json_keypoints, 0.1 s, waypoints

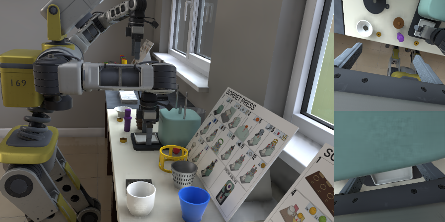R 362 52 28, 0 0 -100, 0 -100 0, 102. L 325 251 327, 0 -1 -100, 0 -100 1, 110. Base. Camera 170 -1063 497, 22 93 -30, 97 -21 8
{"right": {"points": [361.8, 51.9, 147.7, 361.7, 113.2, 27.9, 361.6, -8.9, 27.6]}, "left": {"points": [325.0, 251.5, 447.2, 325.3, 185.7, 327.6, 324.9, 315.7, 326.7]}, "base": [0.0, 0.0, 0.000]}

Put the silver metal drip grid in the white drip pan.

{"right": {"points": [359.6, 42.6, 166.0, 358.9, 102.0, 46.0, 360.2, -17.1, 46.1]}, "left": {"points": [326.1, 251.5, 446.9, 326.1, 184.9, 327.7, 325.8, 314.9, 326.1]}, "base": [0.2, -0.1, 0.000]}
